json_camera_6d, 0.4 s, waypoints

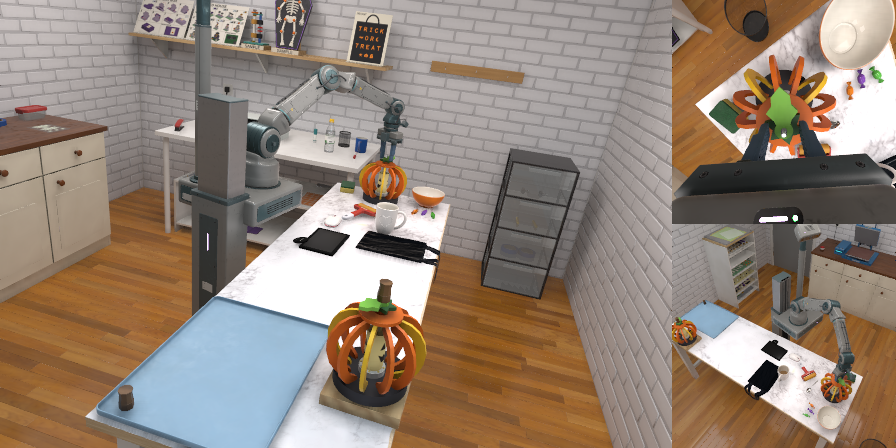R 227 -301 2192, -11 92 39, 70 34 -62, 42. Base. Camera 738, 11 -92 -38
{"arm": {"position": [0.227, -0.301, 2.192], "rotation": [0.704, -0.203, 0.681, 0.702, 0.345, -0.623], "gripper": 0.042}, "base": [0.000, 0.000, 0.000]}

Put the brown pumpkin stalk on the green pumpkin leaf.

{"arm": {"position": [0.227, -0.319, 2.178], "rotation": [0.704, -0.204, 0.681, 0.702, 0.345, -0.623], "gripper": 0.042}, "base": [0.000, 0.000, 0.000]}
